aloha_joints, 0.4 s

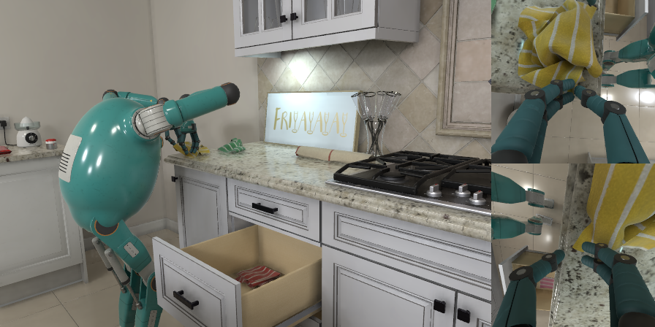R joints 123 40 -79 118 -77 82 -93, 343 18 953, 0 1 -100, 96 28 0, 25, tips 0 -21 146, 12 21 147, -12 20 146. L joints 102 103 -77 131 -58 59 -130, 373 213 965, 1 -47 -88, -100 -9 3, 0, tips 0 10 146, 12 -5 147, -12 -5 147. Torso joints 422. Base. Camera -569 -1666 1242, 58 79 -19, 80 -60 -3
[1.776, 1.790, -1.344, 2.284, -1.019, 1.037, -2.266, 0.00, 0.000, 0.010, 0.146, 0.012, -0.005, 0.147, -0.012, -0.005, 0.147, 2.138, 0.706, -1.383, 2.058, -1.338, 1.432, -1.630, 0.20, 0.000, -0.021, 0.146, 0.012, 0.021, 0.147, -0.012, 0.020, 0.146, 0.422, 0.000, 0.000, 0.000]

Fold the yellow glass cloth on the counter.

[1.775, 1.790, -1.344, 2.284, -1.019, 1.037, -2.266, 0.00, 0.000, -0.019, 0.128, 0.012, 0.017, 0.134, -0.012, 0.016, 0.135, 2.119, 0.686, -1.367, 2.025, -1.349, 1.452, -1.838, 0.20, 0.000, -0.021, 0.146, 0.012, 0.021, 0.147, -0.012, 0.020, 0.146, 0.422, 0.000, 0.000, 0.000]
